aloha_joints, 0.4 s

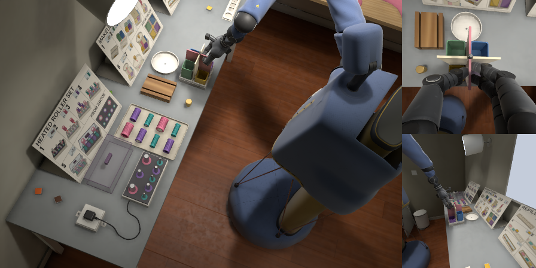R joints 129 18 -126 129 -54 -9 -92, 669 -19 170, 42 6 -91, 28 -96 7, 0, tips 0 -11 176, 15 11 177, -15 12 177. Torso joints 583. Base. Camera 79 1014 1680, 21 -41 -89, -78 -62 10
[2.248, 0.316, -2.199, 2.256, -0.939, -0.160, -1.610, 0.00, 0.000, -0.011, 0.176, 0.015, 0.011, 0.177, -0.015, 0.012, 0.177, 0.583, 0.000, 0.000, 0.000]

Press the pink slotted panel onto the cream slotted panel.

[2.256, 0.313, -2.206, 2.257, -0.932, -0.158, -1.607, 0.08, 0.000, -0.019, 0.176, 0.015, 0.018, 0.177, -0.015, 0.019, 0.177, 0.583, 0.000, 0.000, 0.000]
